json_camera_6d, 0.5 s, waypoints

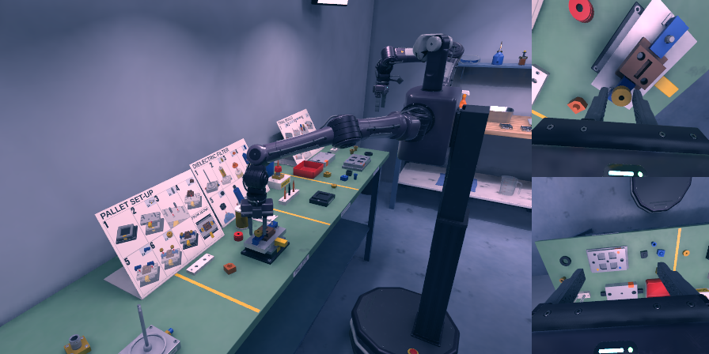R 615 -376 1841, 2 92 39, -52 34 -78, 110. L -29 195 1226, 2 92 39, 100 -3 3, 37. Base. Camera 766, -2 -92 -39
{"right": {"position": [0.615, -0.376, 1.841], "rotation": [0.853, 0.190, -0.487, -0.522, 0.342, -0.781], "gripper": 0.110}, "left": {"position": [-0.029, 0.195, 1.226], "rotation": [-0.036, -0.394, 0.918, 0.999, -0.029, 0.026], "gripper": 0.037}, "base": [0.000, 0.000, 0.000]}

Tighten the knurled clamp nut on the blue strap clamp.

{"right": {"position": [0.616, -0.376, 1.841], "rotation": [0.853, 0.189, -0.487, -0.522, 0.341, -0.782], "gripper": 0.110}, "left": {"position": [-0.028, 0.194, 1.225], "rotation": [-0.730, -0.258, 0.633, 0.683, -0.298, 0.667], "gripper": 0.037}, "base": [0.000, 0.000, 0.000]}
